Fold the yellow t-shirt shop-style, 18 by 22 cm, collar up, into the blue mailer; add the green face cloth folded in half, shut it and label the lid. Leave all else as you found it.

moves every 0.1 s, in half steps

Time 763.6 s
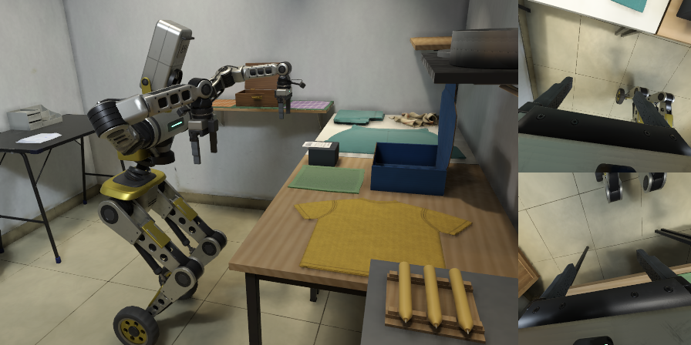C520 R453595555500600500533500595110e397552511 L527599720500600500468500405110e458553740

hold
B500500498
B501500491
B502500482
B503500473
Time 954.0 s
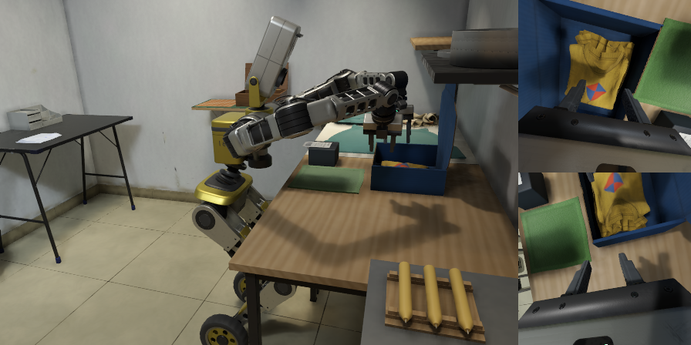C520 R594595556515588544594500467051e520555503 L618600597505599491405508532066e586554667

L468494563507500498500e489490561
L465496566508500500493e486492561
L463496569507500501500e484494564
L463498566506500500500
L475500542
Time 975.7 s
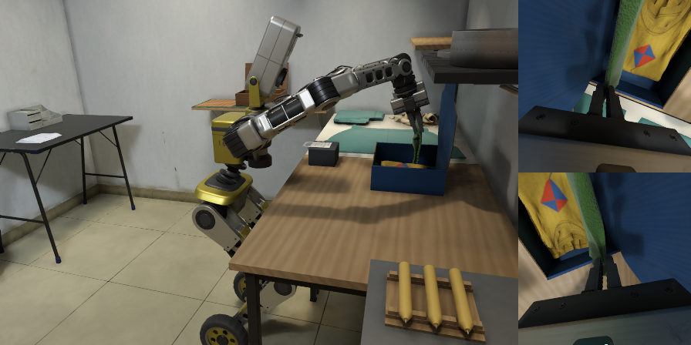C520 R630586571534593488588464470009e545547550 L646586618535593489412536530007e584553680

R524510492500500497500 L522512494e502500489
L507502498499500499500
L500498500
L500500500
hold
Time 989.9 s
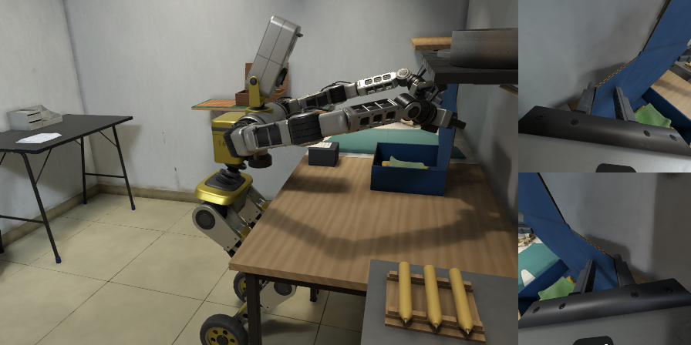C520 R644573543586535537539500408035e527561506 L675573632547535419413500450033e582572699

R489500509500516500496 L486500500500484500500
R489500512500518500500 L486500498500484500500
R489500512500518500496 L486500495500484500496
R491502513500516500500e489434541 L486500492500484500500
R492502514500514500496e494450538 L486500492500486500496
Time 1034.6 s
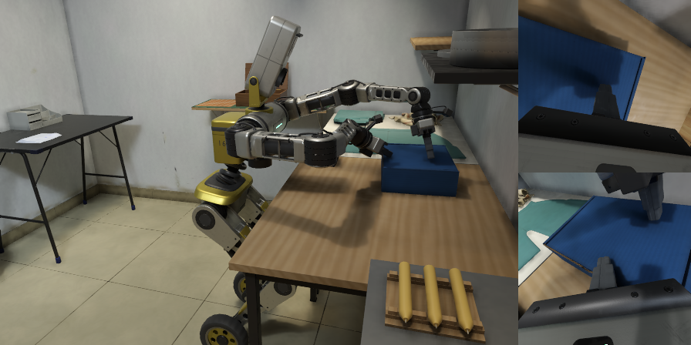C520 R614612595578553533539500408000e538579512 L643610576515592463472468409000e588564651

hold
hold
hold
R499494499 L502484510503502497500
R497486497 L503468520505506491500
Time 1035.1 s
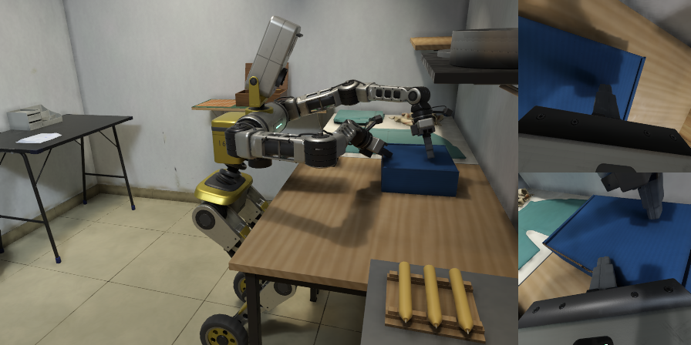C520 R613612595578553533539500408000e538580512 L643609576516592464472469409000e588563652

R497480494 L502462527507508487500
R497482492 L504468528507508487510
R497486489499496501500 L504474531511510483506
R497486486499490504500 L504478534513512477497
R498486479499488504500 L504478534515514475500
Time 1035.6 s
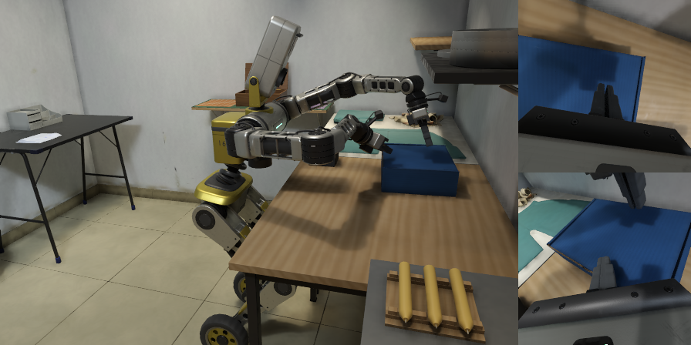C520 R613607592576554536542500409000e535576510 L644600584527591470460483410005e587556659

R499488472497488503500 L504478537515514475504
R500490470497488503500 L501478537516516474500e486470539
R502490472499490504500 L501478540515516473500e484470540
R505490472499490504500 L500480541515514475500
R508492474497488506500 L499482542515514475504
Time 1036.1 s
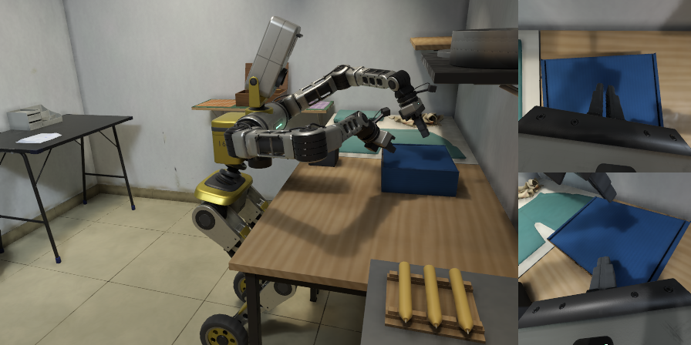C520 R613604584570558542552500414000e530573504 L644594595546586477446507416007e584549670

R509494478496488504500 L497480541515514475500
R513494480497490503500e494488497 L497480544515514475500
R518492481499492501500 L497482547515514475500
R522492479497492503500 L496484548515514473504
R525494479497490503500 L495486550515516473500
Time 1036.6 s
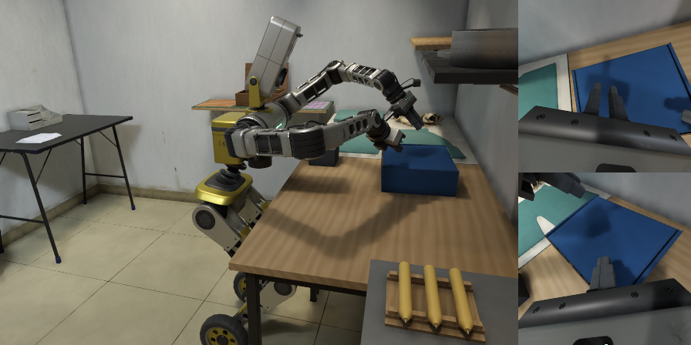C520 R617602579564561547559500420000e529571504 L643589607563575481440532427015e579546683

R528496479497490503500 L492486550515516475503e476494555
R530496479497490503500 L492488553515514475500e475496553
R535494480497492503500 L492490553515514475500
R539496482497492503500 L490494554515514475500
R538496483497492503500 L489494553513514477500
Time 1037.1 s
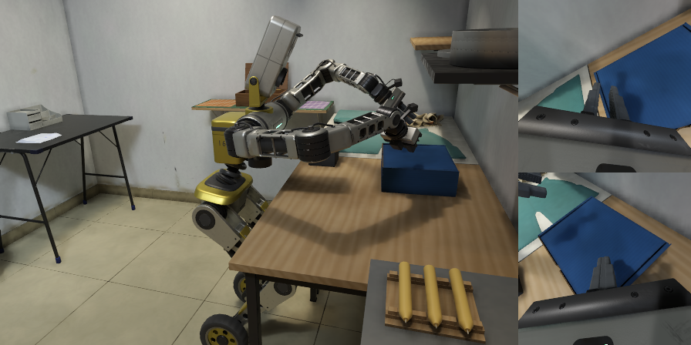C520 R626601573558564551566500425000e533574507 L641586622577561480441556442018e572547699

R524498489499494501500 L493496531508508486500
L499498510504502496503
L500500500
hold
hold
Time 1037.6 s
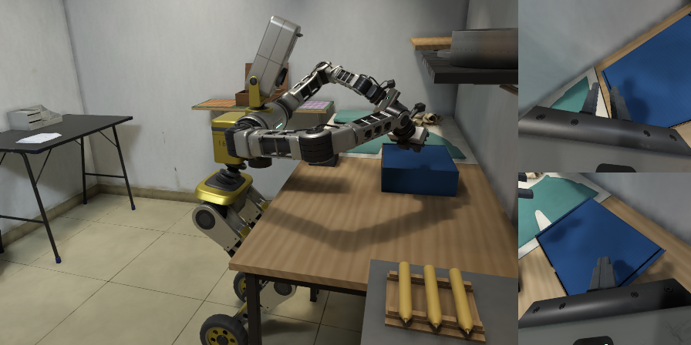C520 R629601572556564552568500427000e535575509 L640586626580557480443562446021e570548704

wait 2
L500502500
hold
R500502500e499494499 Le500490500
Re498490496 Le503484500
Re498488496 Le506484500
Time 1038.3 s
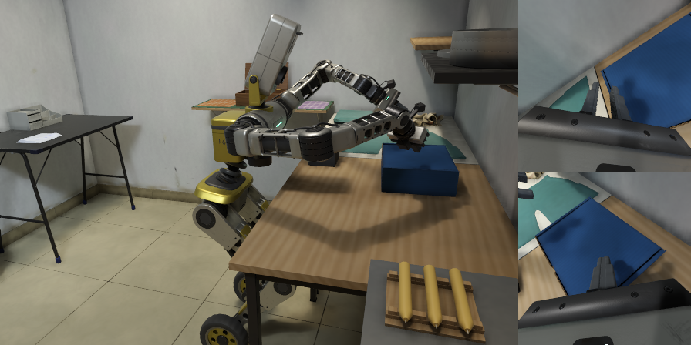C520 R629601572556564552568500427000e535574509 L640586626580557480443562446021e571547704

Re500488497 Le506486500
Re500486497 Le506484500
Re500484497 L500502500e506480500
Re500482497 Le507478498
Re500482497 Le510478498
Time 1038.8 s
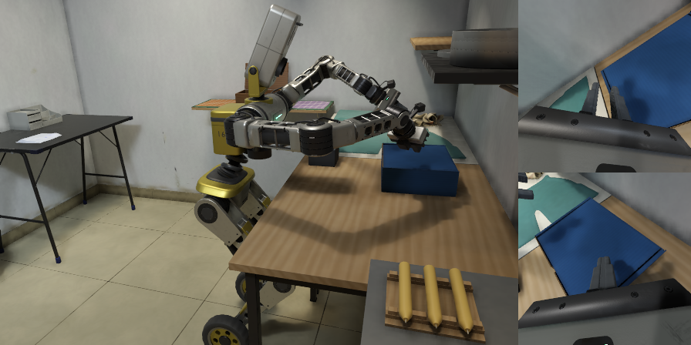C520 R629601572556564552568500427000e535569509 L640586626580557480443562446021e572542704

Re499480499 Le510476498
Re499480499 Le510476498
Re499480499 L500502500e511476497
Re500478500 Le511474497
R501502499e500478500 Le511474497
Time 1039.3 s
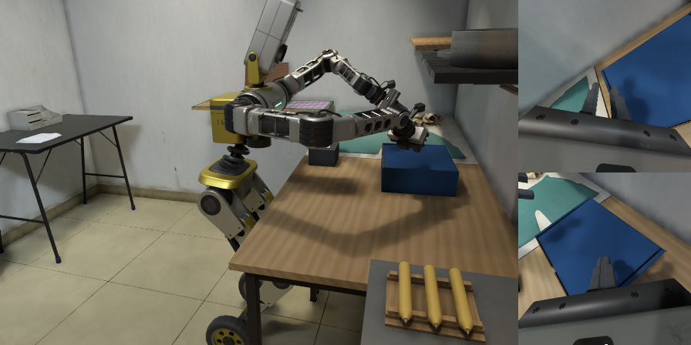C520 R629601572556564552568500427000e535564508 L640586626580557480443562446021e575535703

Re500478500 Le510474495
Re500480500 Le510478495
Re499482501 Le510480495
Re499482501 Le510480495
Re500482503 Le510480495
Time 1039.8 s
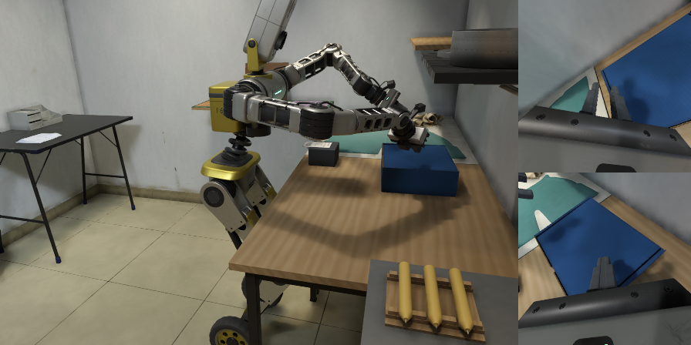C520 R629601572556564552568500427000e535558509 L640586626580557480443562446021e578529702

R500500500e500482503 Le510480495
Re500482503 Le511480494
Re499480504 Le510478493
Re500480506 L500498500e510478493
Re500482506 Le510480493
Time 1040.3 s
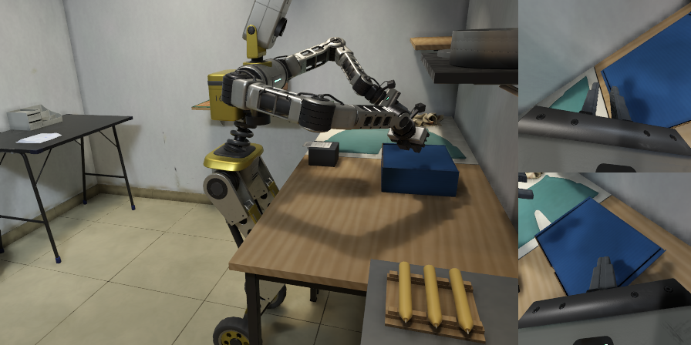C520 R629601572556565552568500427000e535553510 L640586626580557480443562446021e581523700

R500498500e499484504 Le508484494
Re500488503 Le507488496
Re500492503 Le504490496
Re500494503 Le503492497
L500498500
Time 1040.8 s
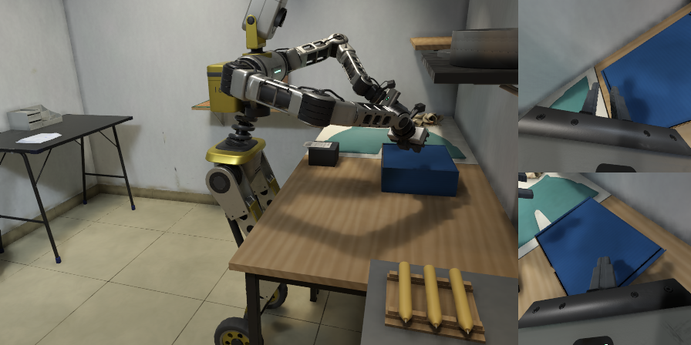C520 R629601572556565552568500427000e535550511 L640586626580557480443562446021e582520698

hold
R500498500
hold
Re500496500 Le501496499
hold
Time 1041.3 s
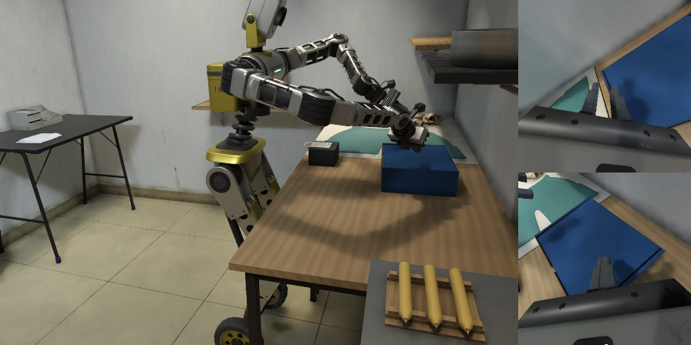C520 R629601572556564552568500427000e535550511 L640586626580557480443562446021e582519698

Re500496503 Le503496497
hold
hold
Re500496503 Le501496499
hold
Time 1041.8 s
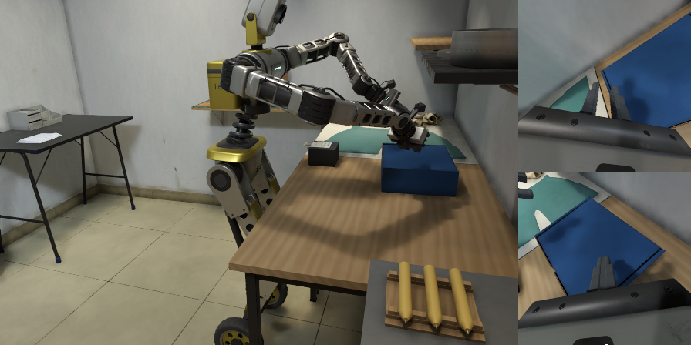C520 R629601572556564552568500427000e535549512 L640586626580557480443562446021e583518698

Re500494503 Le503494497
hold
hold
Re500496503 Le501496499
hold
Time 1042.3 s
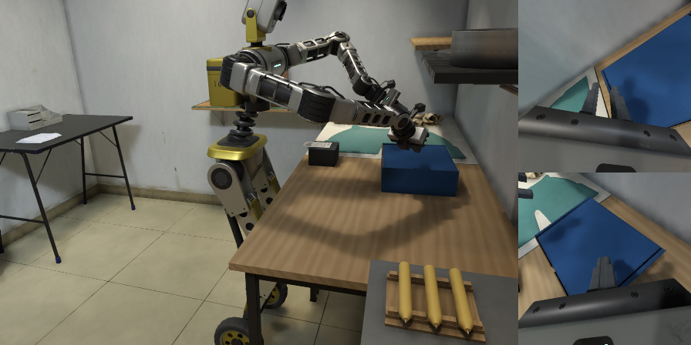C520 R629601572556565552568500427000e535548512 L640586626580557480443562446021e583517697

hold
hold
hold
hold
hold
L478502518505506489500e490520526
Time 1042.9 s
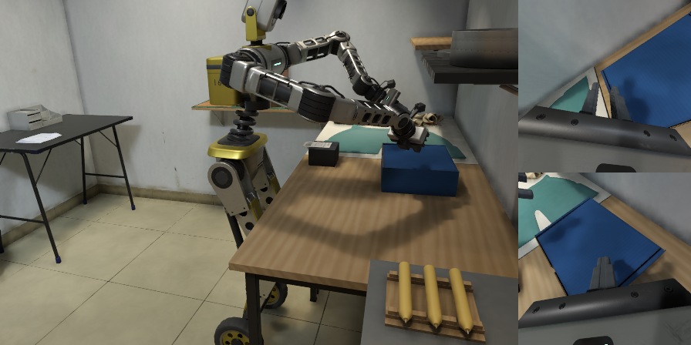C520 R629601572556564552568500427000e535548512 L640586626580557480443562446021e584517697

L456506535511512480500e475540556
L446506543513514477500e465554563
L446504540512512476503e462554561
L445504536512512476500e455550557
L442504536513514477500e451546553
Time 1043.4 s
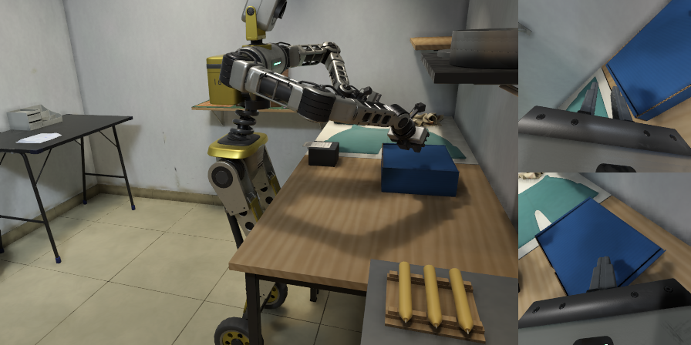C520 R629601572556564552568500427000e535548512 L627587636588542476452578460024e574530713

L439506536513514477500e447540551
L439506533512514476500e446534546
L437506532512514476500e452522537
L433506531513514477503e452516534
L432506529513512477500e454514531
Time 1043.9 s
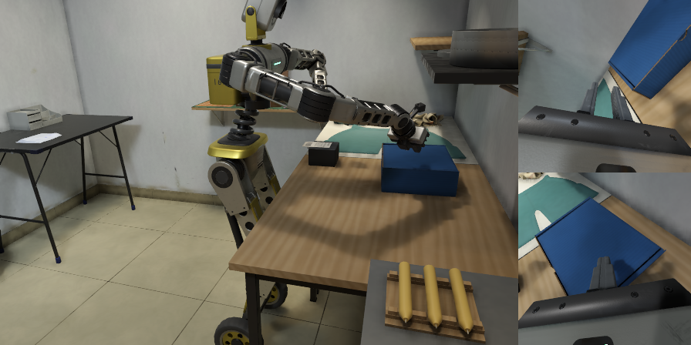C520 R629601572556564552568500427000e535548512 L609589645591525468466591476027e560538725

L430506528512512476500e457514525
L430506525512514476500e461510521
L426506524513514477500e468506517
L419506523511510483500e472508512
L412506524507508487500
